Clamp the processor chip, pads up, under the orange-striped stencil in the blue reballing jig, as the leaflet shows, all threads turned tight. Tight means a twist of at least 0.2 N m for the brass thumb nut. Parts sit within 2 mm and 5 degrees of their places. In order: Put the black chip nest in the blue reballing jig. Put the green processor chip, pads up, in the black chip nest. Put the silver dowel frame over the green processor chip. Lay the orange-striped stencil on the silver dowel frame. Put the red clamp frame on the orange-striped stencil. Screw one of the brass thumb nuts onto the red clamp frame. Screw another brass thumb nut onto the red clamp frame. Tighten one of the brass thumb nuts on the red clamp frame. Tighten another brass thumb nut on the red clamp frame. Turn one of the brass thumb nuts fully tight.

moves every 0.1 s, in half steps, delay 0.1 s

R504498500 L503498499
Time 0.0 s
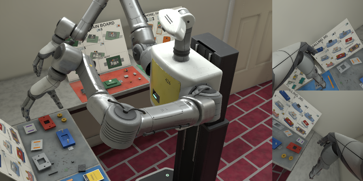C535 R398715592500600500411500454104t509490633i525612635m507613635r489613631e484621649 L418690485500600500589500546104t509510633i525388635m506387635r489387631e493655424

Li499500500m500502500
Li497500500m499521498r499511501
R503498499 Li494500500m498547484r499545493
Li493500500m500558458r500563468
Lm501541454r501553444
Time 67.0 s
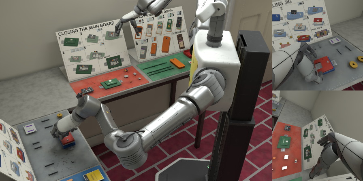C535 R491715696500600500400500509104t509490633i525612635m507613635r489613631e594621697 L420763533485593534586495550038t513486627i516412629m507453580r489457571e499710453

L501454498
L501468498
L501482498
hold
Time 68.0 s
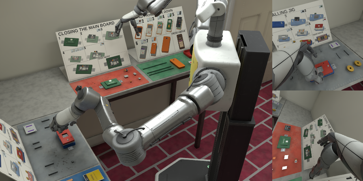C535 R491715696500600500400500509104t509490633i525612635m507613635r489613631e594621697 L420755533485593534586495550043t512490630i516407632m507453580r489457571e498706453

Lt497516502i501487501
Lt499511499i501492499
hold
hold
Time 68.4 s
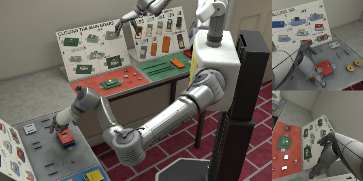C535 R491715696500600500400500509104t509490633i525612635m507613635r489613631e594621697 L420755533485593534586495550071t509509633i517389635m507453580r489457571e498706453

hold
L500498509498498499500t500497501i499503501
L497500521495496497500t501494501i500507501
L493500534491496496500t502490500i500509500e466494546
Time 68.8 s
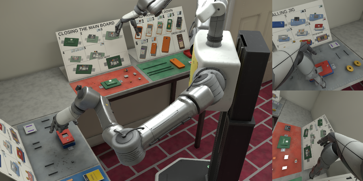C535 R491715695500600500400500509104t509490633i525612635m507613635r489613631e594621697 L420755535486594532586495552067t509507634i516394636m507453580r489457571e496706455

L492498542488496492500t502489500i500507499
L490498550484494491500t502490500i500504499
L487500558483492490500t502491500i500505499
L485500566480490491500t502490500i500508500
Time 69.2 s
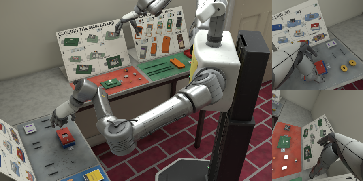C535 R491715696500600500400500509104t509490633i525612635m507613635r489613631e594621697 L418755543490597524584495555052t511495634i516401636m507453580r489457571e490705465

L486500568480490491500t502490500i500510500
L486504568480492491500t502489500i500510500e461486610
L486506564482492492500t502490500i500511500
L486510560482492492500t502491500i500511500
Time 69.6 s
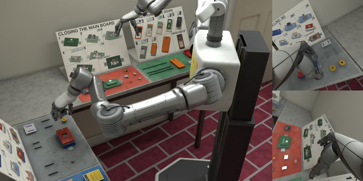C535 R491715696500600500400500509104t509490633i525612635m507613635r489613631e594621697 L414756557496599510580498560033t513483634i516414636m507453580r489457571e481704486

L489514552484492492500t500499500i500504500
L495518531t500490499i501512498m500500498r500500498
L499518511t500503500i500502500m500499500r500500501
L503518497499500502500t500500501r500500501
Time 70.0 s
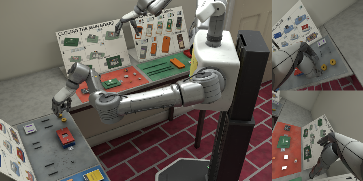C535 R491715696500600500400500509104t509490633i525612635m507613635r489613631e594621697 L413760565500600500577500564019t514474634i517425635m507453579r489456570e478703504

L502514496t500502501r500500501
L501510498m500500501
L503506499
L503502499
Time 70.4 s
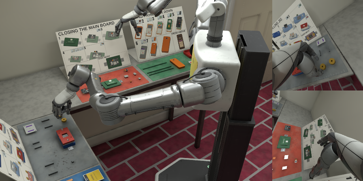C535 R491715696500600500400500509104t509490633i525612635m507613635r489613631e594621697 L413763565500600500577500564022t514476635i517423636m507453580r489457571e479705505

hold
L501500498
hold
hold
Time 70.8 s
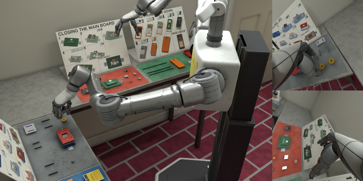C535 R491715696500600500400500509104t509490633i525612635m507613635r489613631e594621697 L413763565500600500577500564022t514476635i517423636m507453580r489457571e479706505

hold
hold
L503508497
L503518497
L503526497
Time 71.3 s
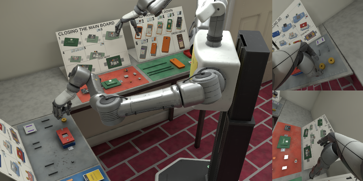C535 R491715696500600500400500509104t509490633i525612635m507613635r489613631e594621697 L413765565500600500577500564022t514476635i517423636m507453580r489457571e479706505

L502526496
L501524498
L501518498t501497500i500503500e501504507
L503510499t501496499i500503499
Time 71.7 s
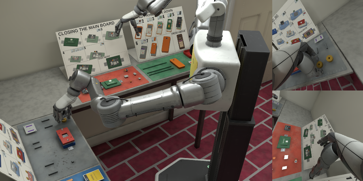C535 R491715696500600500400500509104t509490633i525612635m507613635r489613631e594621697 L413771565500600500577500564021t514475635i517423636m507453580r489457571e480709506

L502504496t501490498i501509498m500500498r500500498
Lt500498500i499502500m500501500r501500500
Lt500495499i500505499m500500499r500500499
Lt501489497i501511497m500500497r500499497
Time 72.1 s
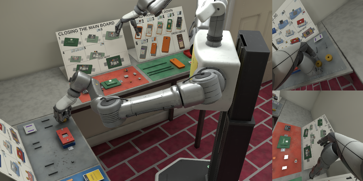C535 R491715696500600500400500509104t509490633i525612635m507613635r489613631e594621697 L413771565500600500577500564012t515470634i517429635m507454579r490457571e480709505

Lt502476492i503523492m500500496r500500497
L503496499t502472490i504526490r500500497
L503484499t502473490m500500497r500500497
L501472498t503473490i505526490m500500497r500500497
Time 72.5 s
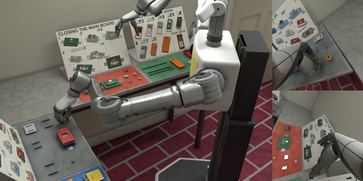C535 R491715696500600500400500509104t509490633i525612635m507613635r489613631e594621697 L413771565500600500577500564008t516467633i517432634m507453576r490456567e480709505

L501464498t502473490m500500497r500500497
L503466497t502473490m500500497r500499497
L503476499t503473489m500500497r500499497
L503488499t503473489m500500497
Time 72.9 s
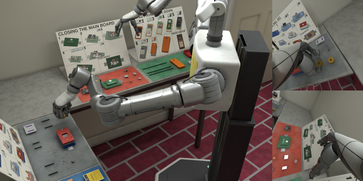C535 R491715696500600500400500509104t509490633i525612635m507613635r489613631e594621697 L413765565499600500577500564007t516466633i525433635m507453571r489455562e479706504

Lt503473490m500499497r500499498
Lt504474490i496526488
hold
hold
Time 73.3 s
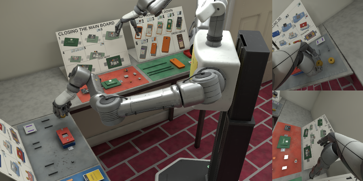C535 R491715696500600500400500509104t509490633i525612635m507613635r489613631e594621697 L413764565500600500577500564008t516467633i518432634m507452568r489454561e479706504

L502480496t505473490i503525490m500499499r499499500
L503464493500498500500
L510458474498486499500
L518464451499472497500e498484481
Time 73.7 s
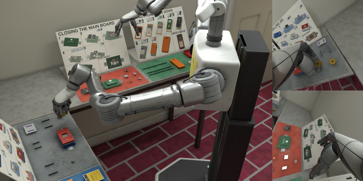C535 R491715696500600500400500509104t509490633i525612635m507613635r489613631e594621697 L413759563500600500575501567009t516467633i516432634m507451567r488453561e478704503

L523472436499464497500e499482473
L524480429496462498500e497470472
L524486428495462497500e497458472
L524488428495460496500e497450472
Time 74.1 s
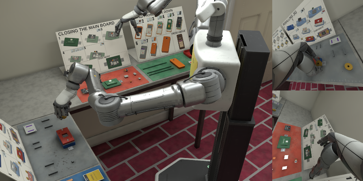C535 R491715696500600500400500509104t509490633i525612635m507613635r489613631e594621697 L417755552500600499558501582009t516467633i516432634m507451567r488453561e478700498

L524488428495460496500e495446478
Re497506503 L525492430495460497500e498446479
L524492428495460497500e501450478
L524494429495460497500e500450485
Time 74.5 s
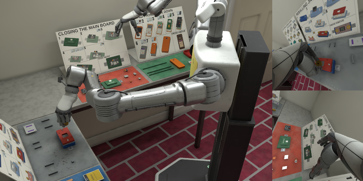C535 R491715696500600500400500509104t509490633i525612635m507613635r489613631e594621697 L422753537502600496533503594009t516467633i516432634m507451567r488453561e478690491

L522506433495462497500e501454487
L520514441496466498500e502462492
L514524460496478498500e500474504
L508530484e497484516
